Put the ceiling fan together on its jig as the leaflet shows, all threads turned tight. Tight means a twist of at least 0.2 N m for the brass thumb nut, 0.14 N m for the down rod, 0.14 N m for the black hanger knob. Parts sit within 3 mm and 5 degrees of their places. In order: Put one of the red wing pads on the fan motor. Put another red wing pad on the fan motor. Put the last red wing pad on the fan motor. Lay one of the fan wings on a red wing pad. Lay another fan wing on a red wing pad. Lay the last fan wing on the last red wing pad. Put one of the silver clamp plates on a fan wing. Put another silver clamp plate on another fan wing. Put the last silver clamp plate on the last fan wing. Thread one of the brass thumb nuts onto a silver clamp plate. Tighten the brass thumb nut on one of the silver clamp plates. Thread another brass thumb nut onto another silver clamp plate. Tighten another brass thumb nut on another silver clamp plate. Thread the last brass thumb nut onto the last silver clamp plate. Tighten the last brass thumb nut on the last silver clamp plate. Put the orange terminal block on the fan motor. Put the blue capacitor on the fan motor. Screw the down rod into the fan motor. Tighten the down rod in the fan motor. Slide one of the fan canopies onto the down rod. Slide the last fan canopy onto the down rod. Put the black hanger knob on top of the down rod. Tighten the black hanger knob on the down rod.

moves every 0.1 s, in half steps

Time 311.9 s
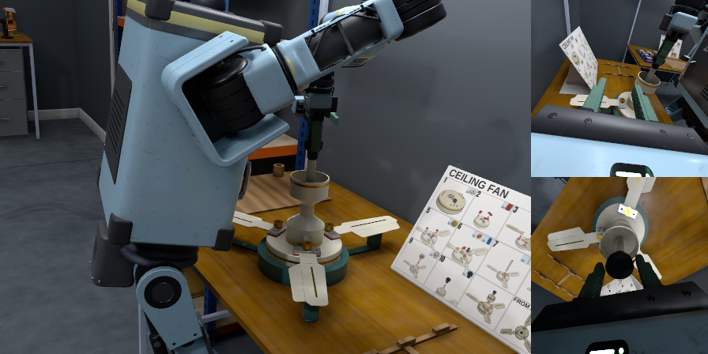C520 R533590556501600499483501599053e562506492 L549587617534517408406500465044e453573673

R500500500499380502500e515528496
R500500500497380501500
R500500500497380501500
R500500500499382502500
R502500501499382502500e511524496
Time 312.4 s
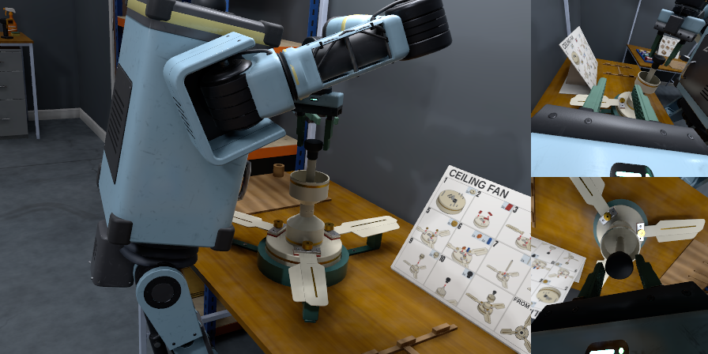C520 R533590556501600499404501527053e567515491 L549587617534517408406500465044e453573673

R500500500497382501500
R500500500497382501500
R500502500499382502500
R500500500499382502500e508520497
R500500500499380502500
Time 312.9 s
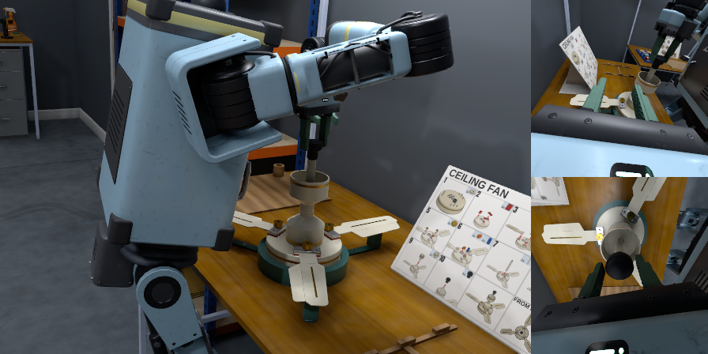C520 R534590556501600499433500426053e569521490 L549587617534517408406500465044e453573673

R500500500497380501500
R500500500497380501500e504518500
R500500500497382501500
R500500500497382501500
R500502500498380504500e504518500
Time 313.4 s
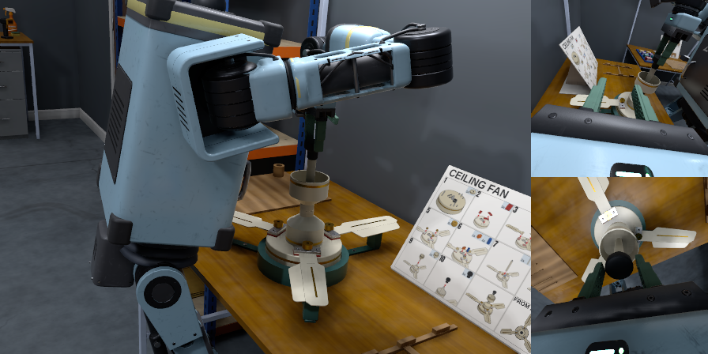C520 R533590556501600499538498407053e570527491 L549587617534517408406500465044e453573673

R500500500499380502500
R500500500499382502500
R500500500497382501500
R500500500497398501487e501510503
R500500500500480500500
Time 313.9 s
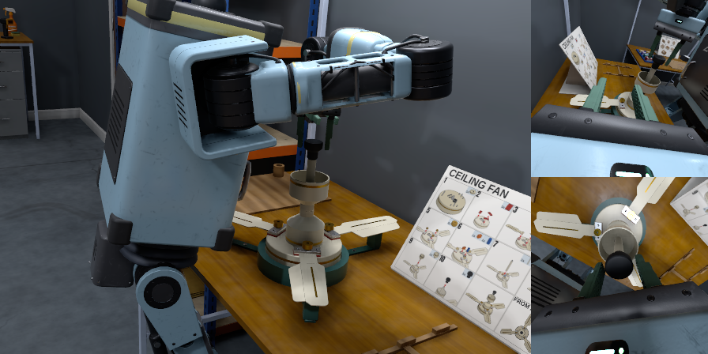C520 R534590556501600499599499489050e571531491 L549587617534517408406500465044e453573673

R500500500501570498500
R500502500501612498500
R502502501501620498500e496480498
R503502499501618498500
R501502498502620496500
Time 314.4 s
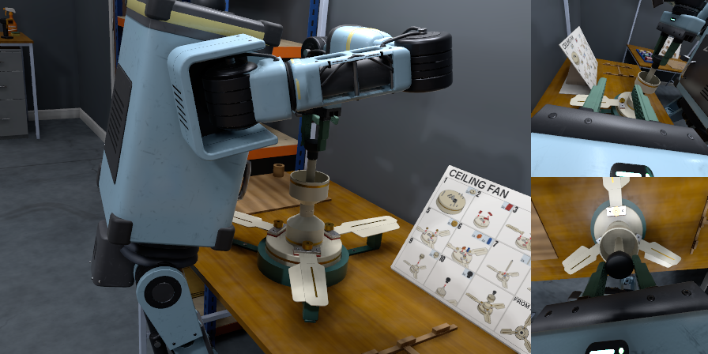C520 R533590556500600499553499415043e571527490 L549587617534517408406500465044e453573673

R501502498502620496500e496478500
R500502500501620498500
R500502500501620498500
R501502498503620499500e494478499
R501502498503618497500
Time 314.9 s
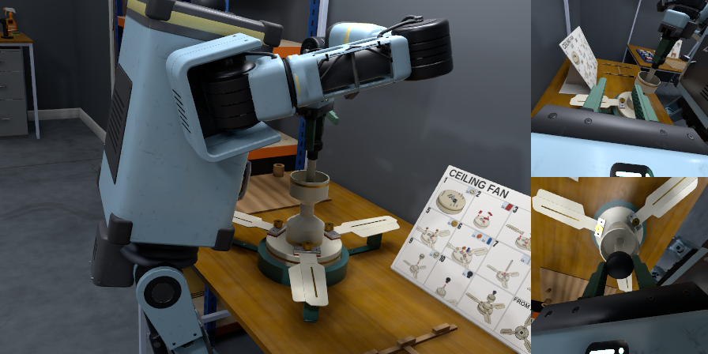C520 R533590556500600498447499415043e569522491 L549587617534517408406500465044e453573673

R501502498503620497500
R501500498502620496500
R501500498502618496500e490472502
R501500498502618496500
R501500498502618496500
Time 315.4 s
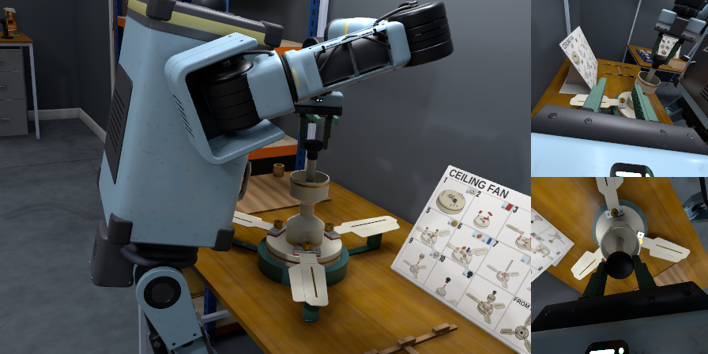C520 R533590556500600499401500511043e567516491 L549587617534517408406500465044e453573673

R501500498502620496500e485468504
R501500498500620496500
R501500498499618497500
R501502498501620498500
R500502500501620498500e478462510
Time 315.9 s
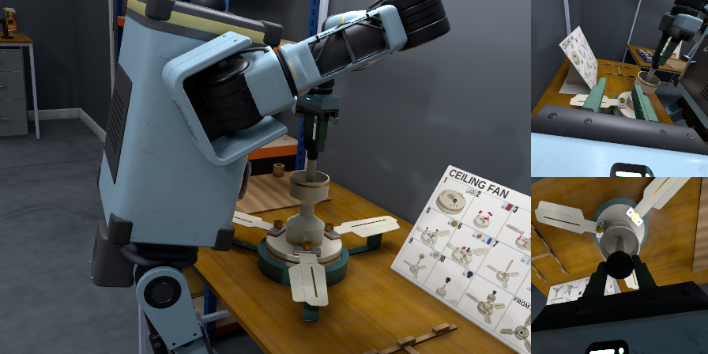C520 R534590556501600499466501594043e564509491 L549587617534517408406500465044e453573673

R500502500501620498500
R500502500501620498500
R500502500501610498500
R500502500501570498500
hold
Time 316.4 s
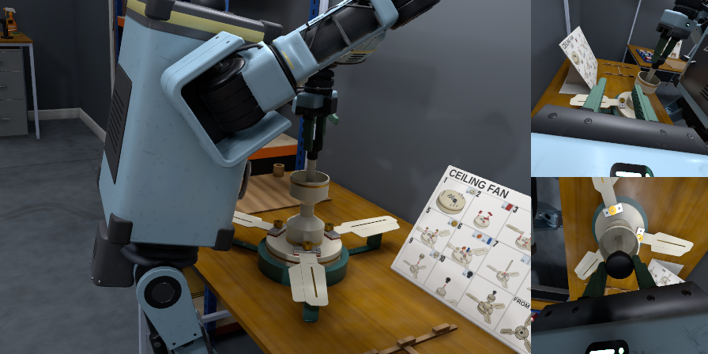C520 R533590556501600498559501581043e558500494 L549587617534517408406500465044e453573673

hold
R500502500502500501500
hold
R500502500501492498510
R500502500500450500500
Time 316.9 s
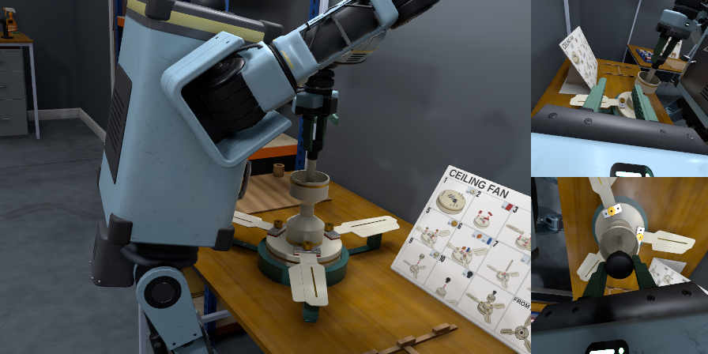C520 R534590556501600498559501581045e558500494 L549587617534517408406500465044e453573673

R500500500499404502500
R502498501499382502500
R502500501499380502500e518530493
R500500500499382502500
R500500500499382502500
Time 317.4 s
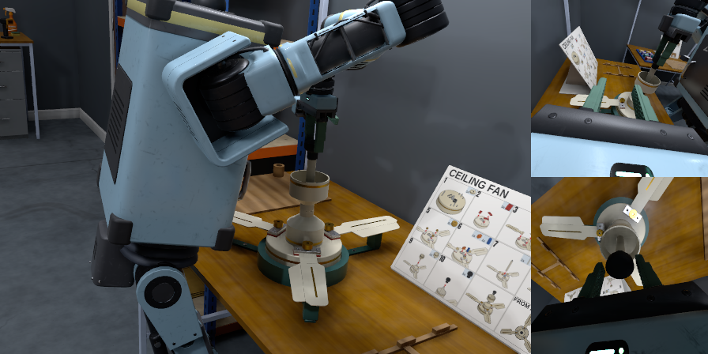C520 R534590556501600498462502592053e564508492 L549587617534517408406500465044e453573673

R500500500499382502500
R500500500499382502500e512524499
R500502500499382502500
R500502500497380501500
R500500500497380501500
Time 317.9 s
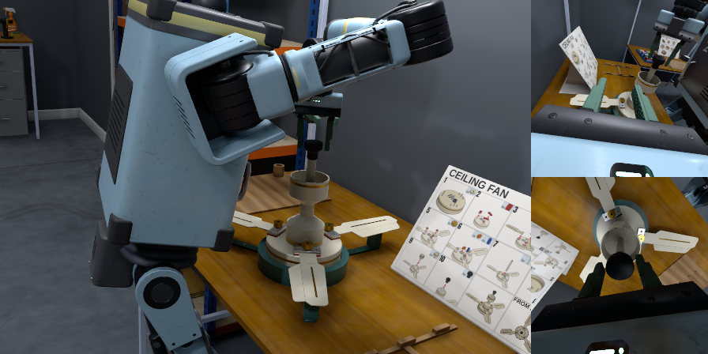C520 R534590556501600498400501506053e567517491 L549587617534517408406500465044e453573673

R500500500499382502500e505520498
R500500500499380502500
R500500500499380502500
R500502500497382501500
R500500500499382502500e504514500
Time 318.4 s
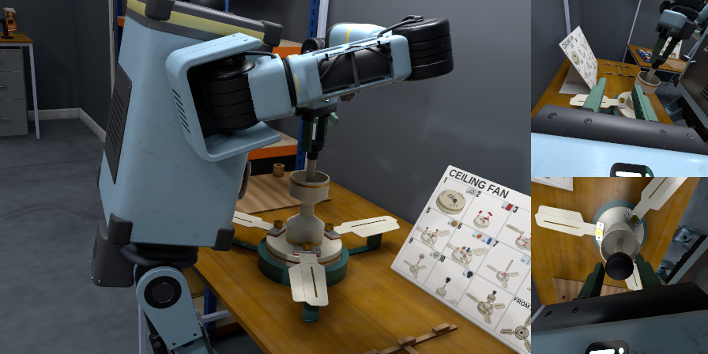C520 R534590556501600499451499413053e569523490 L549587617534517408406500465044e453573673

R500500500499380502500
R500500500497382501500
R500500500497382501500
R500500500499380502500e502514501
R500502500499380502500
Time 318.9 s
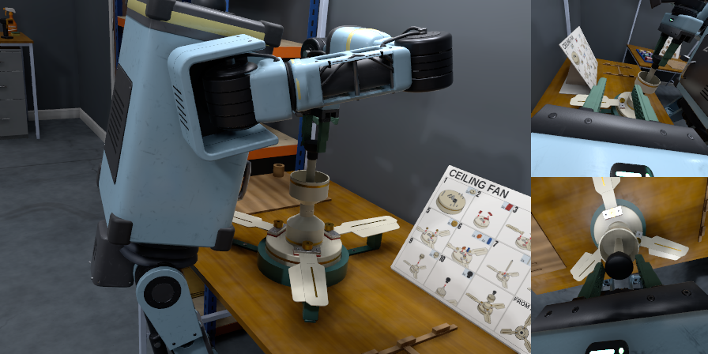C520 R534590556501600499557499418053e571528490 L549587617534517408406500465044e453573673

R500500500497380501500
R500500500497382501500
R500500500497398501487
R500500500500480500500e500498500
R500502500501570498500
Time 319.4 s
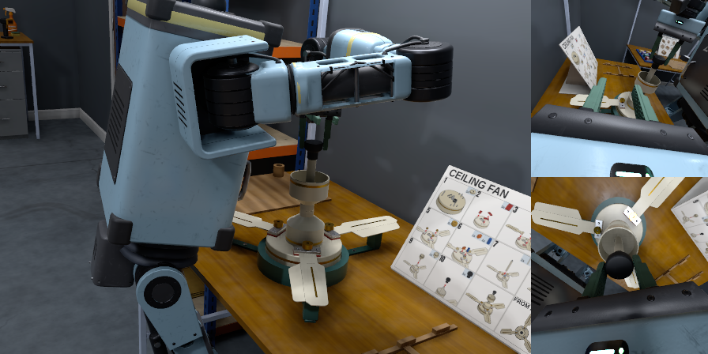C520 R533590556501600499599499486043e571531491 L549587617534517408406500465044e453573673

R500502500501612498500
R502502501503620499500e496482498
R502502501501618498500
R501502498501620498500
R503502499502620496500
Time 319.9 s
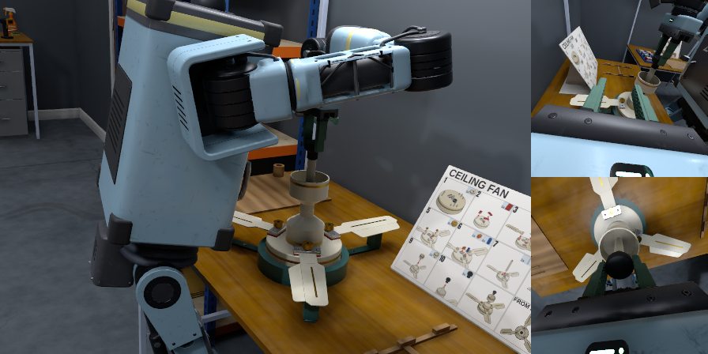C520 R533590556500600499533499406043e571527490 L549587617534517408406500465044e453573673

R503502499502620496500e496478500
R503502499501620498500
R503502499501618498500
R503502499502618496500e494478499
R501502498503620497500
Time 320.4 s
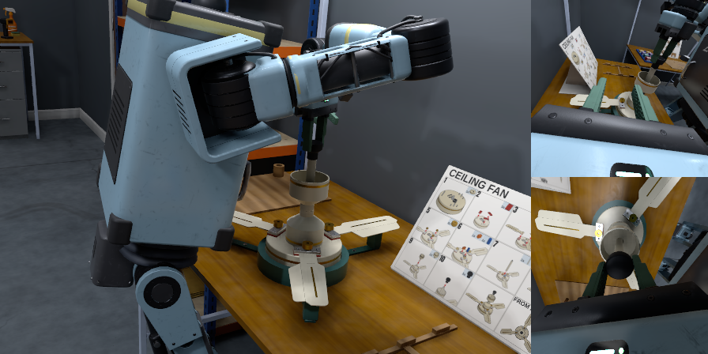C520 R533591556500600498429499429043e569522491 L549587617534517408406500465044e453573673

R501502498503620497500e492472499
R501502498502618496500
R501500498502618496500
R501500498502620496500
R501500498502620496500e488472503
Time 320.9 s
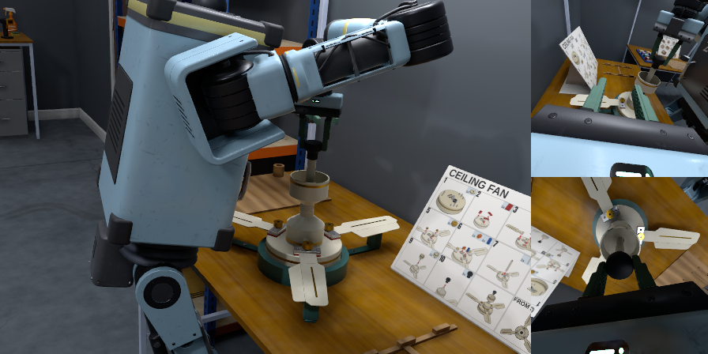C520 R533591556500600499406501534043e567516491 L549587617534517408406500465044e453573673

R501500498501618498500
R501500498501618498500e482466505
R501502498499618497500
R500502500502620496500
R500502500501620498500
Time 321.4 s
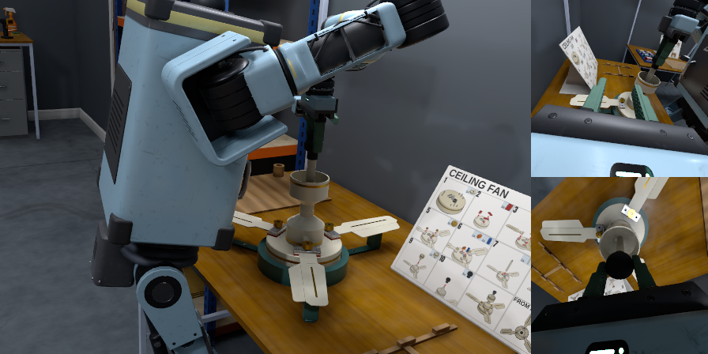C520 R534591556501600499488501599043e563507492 L549587617534517408406500465044e453573673

R500502500501620498500e478464510
R500502500501610498500
R500500500501570498500
R500500500
hold
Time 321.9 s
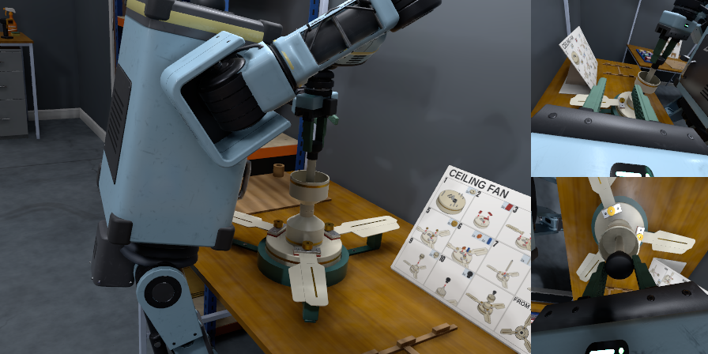C520 R534591556501600498560501580043e559501493 L549587617534517408406500465044e453573673

hold
R500500500500450500509
R500500500499400502500
R500500500499382502500
R500500500499380502500
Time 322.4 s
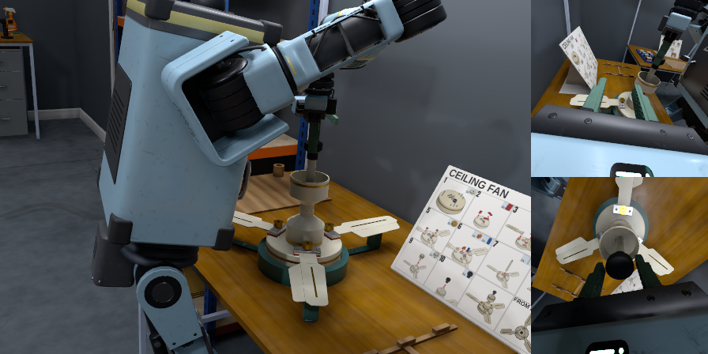C520 R534591556501600498505501600052e562507492 L549587617534517408406500465044e453573673

R500500500499382502500e515526496
R500500500499380502500
R500500500497382501500
R500500500500380500500
R500502500499380502500e510524498
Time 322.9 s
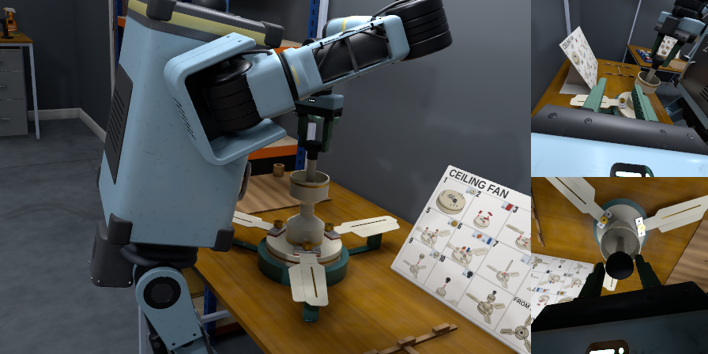C520 R533591556501600499412501548052e567515491 L549587617534517408406500465044e453573673

R500500500497382501500
R499500502497382501500
R500502500499382502500e508524497
R500500500499380502500
R500500500497380501500
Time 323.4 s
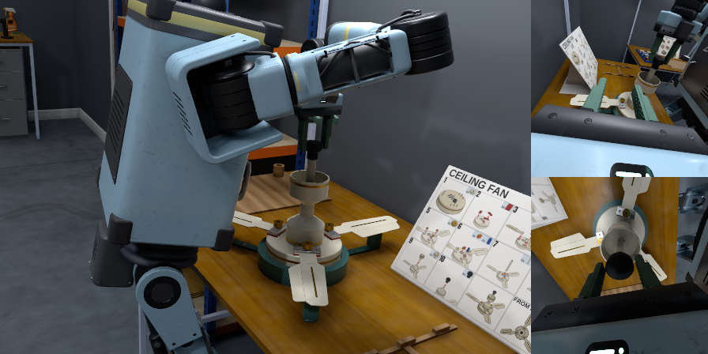C520 R533591556501600499418500443052e569521491 L549587617534517408406500465044e453573673

R500502500497380501500e506520501
R500500500499380502500
R500498500497380501500
R500500500497382501500e504516502
R500502500497380501500
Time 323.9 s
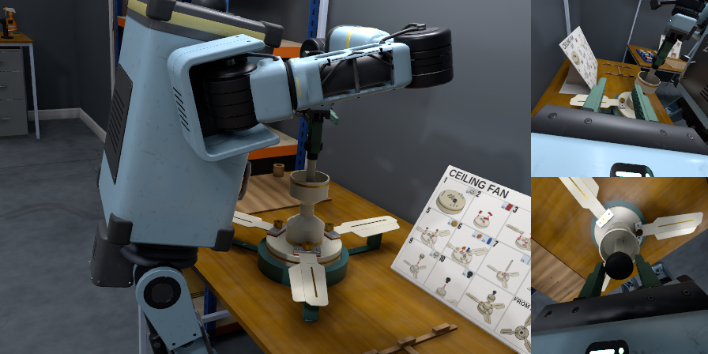C520 R533591556501600499517498401052e570526491 L549587617534517408406500465044e453573673

R500500500499382502500
R500500500497382501500
R500500500497382501500e502512501
R500500500497380501500
R500500500497396501488
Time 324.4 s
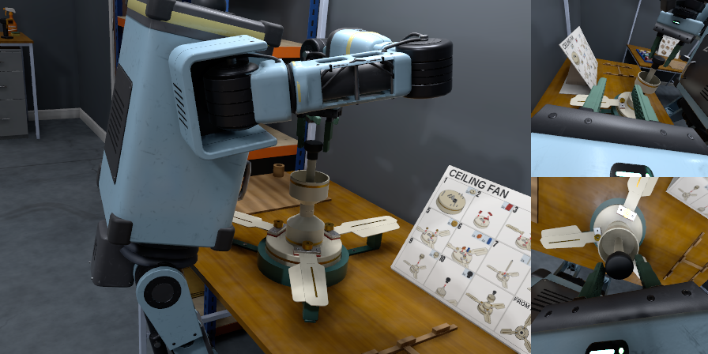C520 R533591556501600499596498472052e571531491 L549587617534517408406500465044e453573673

R500502500499480502500
R500500500502570501500e498488499
R500500500503612499500
R500500500501620498500
R502500501501620498500
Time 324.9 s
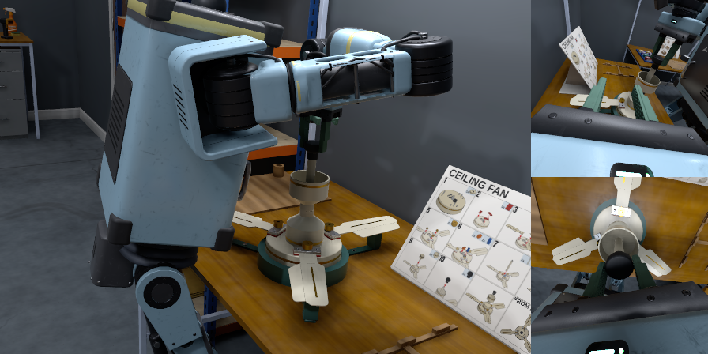C520 R533591556501600499570498429043e571529491 L549587617534517408406500465044e453573673

R503500499501618498500e495478498
R501500498501618498500
R503500499502620496500
R502500501502620496500
R503500499503620497500e496478500
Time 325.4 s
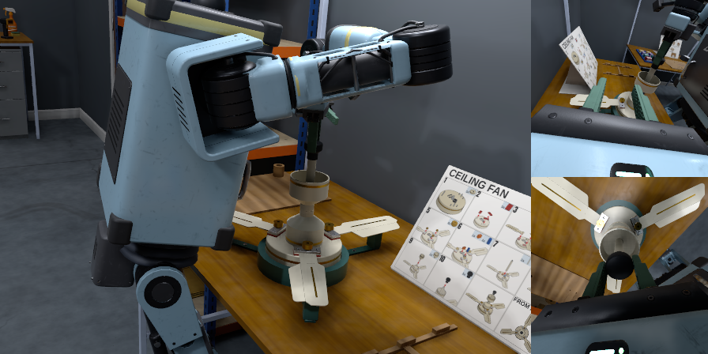C520 R533591556501600498467498406043e570525491 L549587617534517408406500465044e453573673

R503500499503620497500
R501500498503618497500
R501500498502618496500e491474500
R501500498502620496500
R501500498502620496500
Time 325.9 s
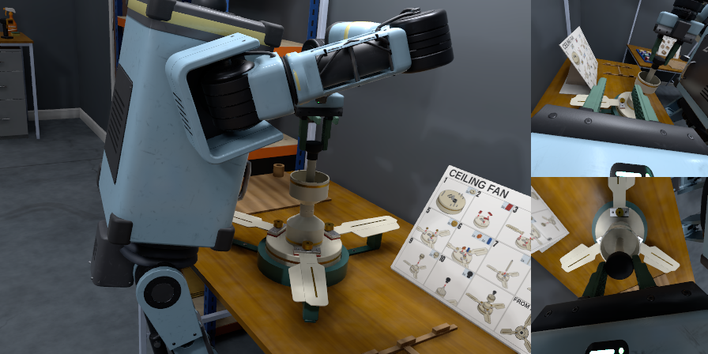C520 R533591556500600498401500489043e568519491 L549587617534517408406500465044e453573673

R501500498502618496500e488470501
R501500498502620496500
R501500498500620496500
R501500498499620497500
R501500498499618497500e483466508
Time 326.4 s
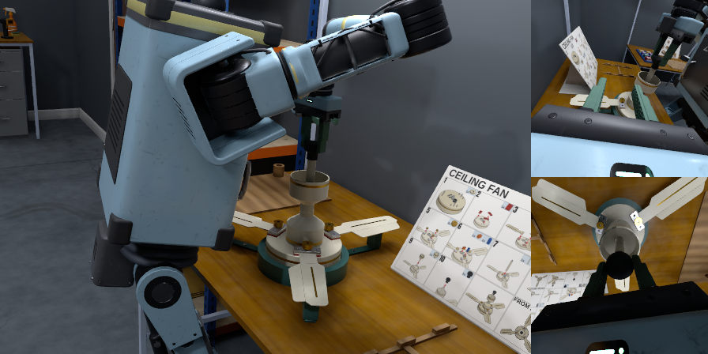C520 R533591556500600499447501585043e565512491 L549587617534517408406500465044e453573673

R501500498499618497500
R500500500501622498500
R500500500501624498500
R501500498501614498500
R500500500501572498500
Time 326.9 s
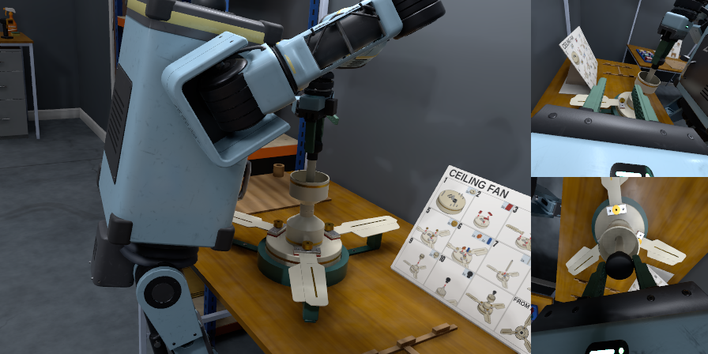C520 R534591556501600499550501587044e561503493 L549587617534517408406500465044e453573673

R500500500500528500500
hold
hold
R500500500500516500500
R500500500500528500500
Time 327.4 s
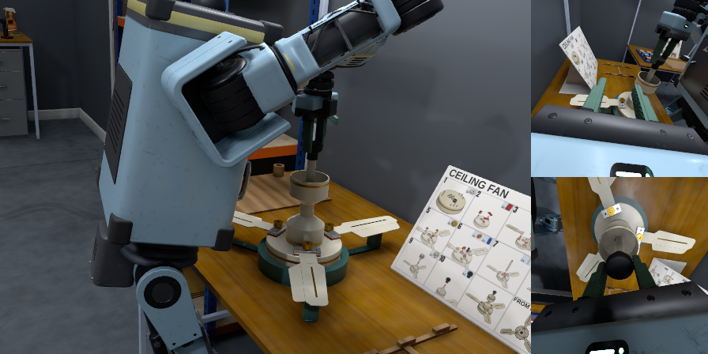C520 R534591556501600498563501578043e560502493 L549587617534517408406500465044e453573673

R500500500500522500500
hold
hold
R500500500500502500510
hold
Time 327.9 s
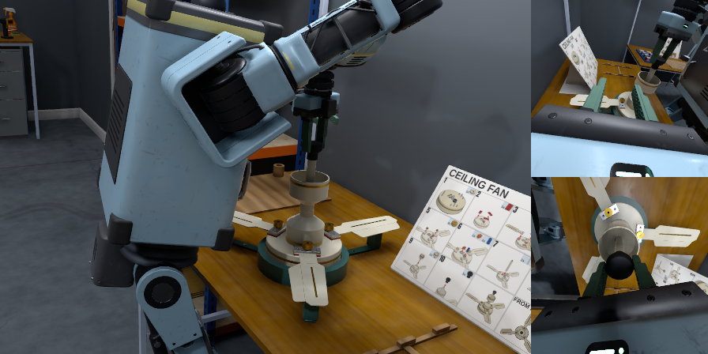C520 R534591556501600498569501572048e560502494 L549587617534517408406500465044e453573673

hold
hold
R500496500
R500474500
R503452493
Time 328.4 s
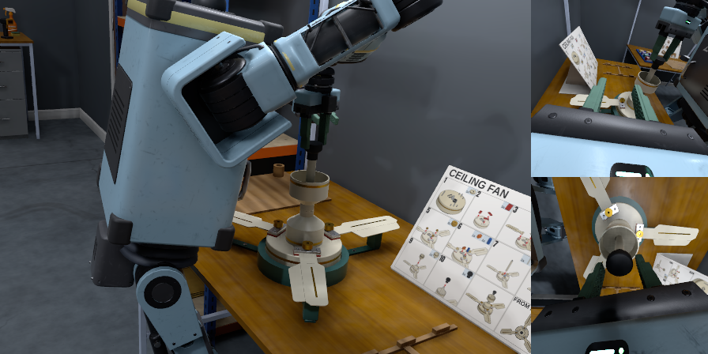C520 R534587556501600498570501572053e559501493 L549587617534517408406500465044e453573673

R522452466502494501500e498480440
R542464435502486501500
R556474420500484500500 L501500498502500501500
R557480416500486500500
R557482416500486500500
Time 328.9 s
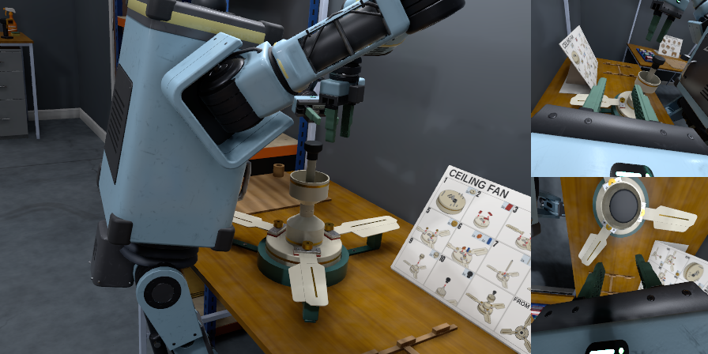C520 R546579538500600500561500579053e560500469 L549587617534518408406500465044e453573673

R557484416500486500500
R557486416500486500500
R556486418498486499500e482526409
R546488431498488499500e480520427
R535492450500490500500e483516451
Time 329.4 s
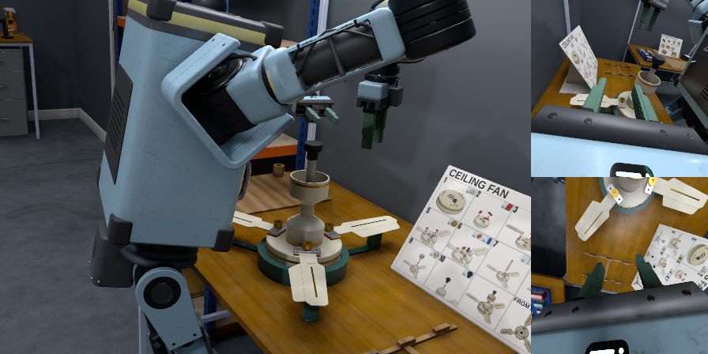C520 R560575517500600500551500586053e557507442 L549587617534518408406500465044e453573673

R518496475e492512474
Re498504495
R500502500
hold
hold
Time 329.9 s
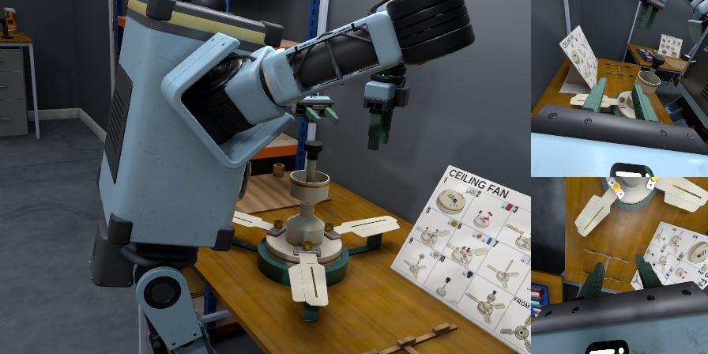C520 R561575515500600500549500587053e556509439 L549587617534518408406500465044e453573673

hold
hold
hold
hold
hold
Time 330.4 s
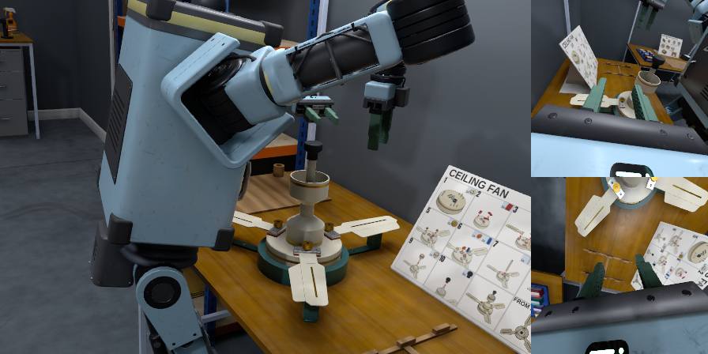C520 R561575515500600500549500587053e556509439 L549587617534518408406500465044e453573673

hold
hold
hold
hold
hold
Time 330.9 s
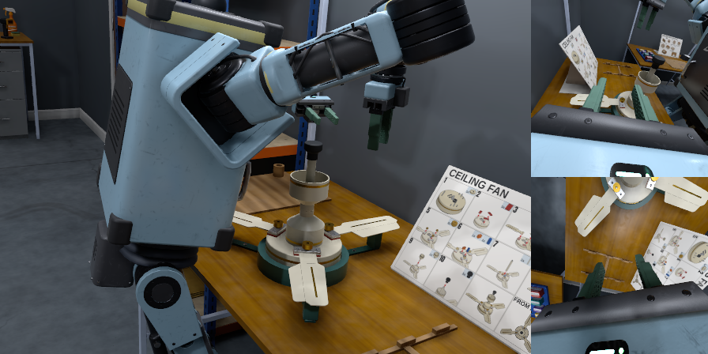C520 R561575515500600500549500587053e556509439 L549587617534518408406500465044e453573673

done
